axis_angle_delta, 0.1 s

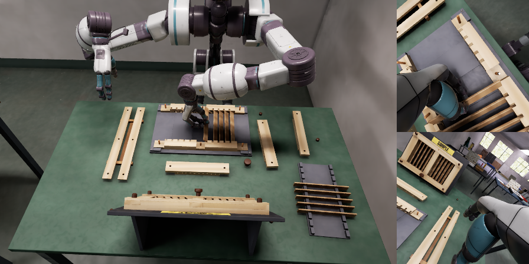R 501 -459 279, 0 0 -100, 100 0 0, 119, tips 21 -14 152, 30 130 154, 6 130 155. L 495 -55 46, 2 70 -72, -1 72 70, 0, tips 21 -48 153, 33 -68 154, 8 -69 154. Base. Camera 1410 -53 1055, -64 -2 -76, -3 100 0

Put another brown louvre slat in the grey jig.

right position: 0.0 0.0 0.0; thumb: 0.0 0.0 0.0; index: 0.0 0.0 0.0; middle: 0.0 0.0 0.0
left position: 0.0 0.5 -0.4; rotation: -0.01 0.37 0.93 0.9; gripper: 0.0; thumb: 0.2 -1.4 -0.5; index: -0.2 0.8 -0.3; middle: 0.0 0.7 -0.3
base: 0.0 0.0 0.0
